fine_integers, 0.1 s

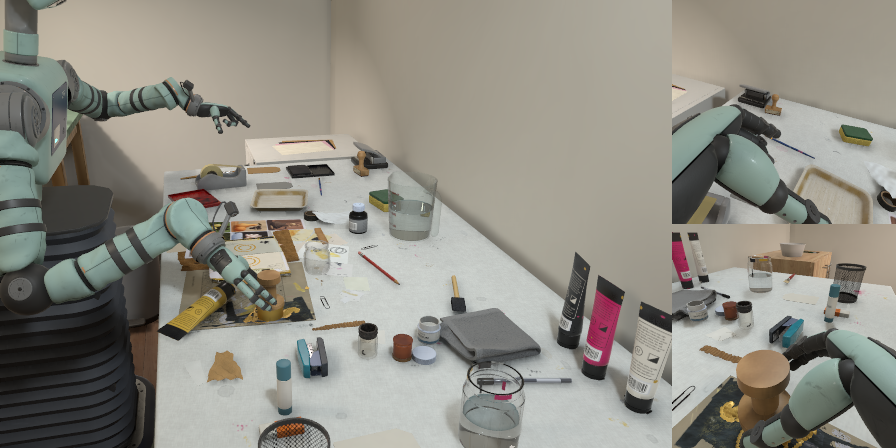R 496 -445 54, 68 2 -73, 4 -100 1, 75, tips 13 -4 104, 20 82 105, 5 83 105. L 517 261 203, 47 -67 -57, -82 -57 0, 61, tips 13 11 103, 13 -89 104, 5 -36 62. Base. Camera 380 -1400 575, 24 90 -37, 97 -25 0
49573,-44467,5395,-29168,-720,-11509,7453,1264,-440,10439,1955,8242,10490,537,8306,10527,51712,26143,20301,21818,-11392,11332,6107,1297,1085,10309,1251,-8928,10368,531,-3637,6224,0,0,0

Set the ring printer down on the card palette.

48031,-44628,6557,-29156,-722,-11516,7512,1259,-535,10473,1950,8264,10485,531,8328,10526,51705,26141,20302,21818,-11393,11334,6069,1305,1088,10308,1261,-8855,10382,533,-3655,6195,4,6,1
